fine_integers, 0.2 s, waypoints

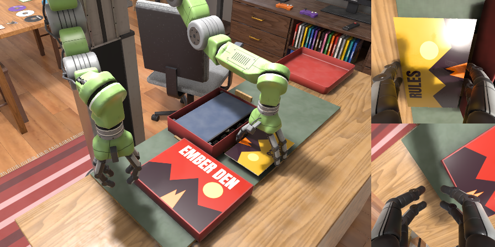R 475 -328 926, 0 1 -100, 51 86 1, 29, tips 18 -23 147, 18 23 147, -18 22 147, -18 -22 146. L 620 100 841, 1 0 -100, -100 0 -1, 126, tips 19 75 146, 18 -75 146, -18 -75 146, -18 75 146. Base. Camera 986 -592 1546, -56 54 -63, 70 72 0
47496,-32821,92588,-8217,-30315,-99,2904,1844,-2251,14681,1842,2252,14685,-1842,2184,14680,-1842,-2209,14631,61962,9962,84060,-22126,22205,-77,12610,1853,7453,14597,1842,-7470,14644,-1842,-7510,14569,-1842,7491,14619,0,0,0

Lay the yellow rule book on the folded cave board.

47497,-32815,92588,-8218,-30320,-88,2942,1844,-2275,14689,1842,2314,14642,-1842,2151,14672,-1842,-2218,14626,61961,9964,84067,-22123,22206,-75,11226,1853,6862,14695,1842,-6883,14641,-1842,-7098,14673,-1842,6902,14716,0,11,1
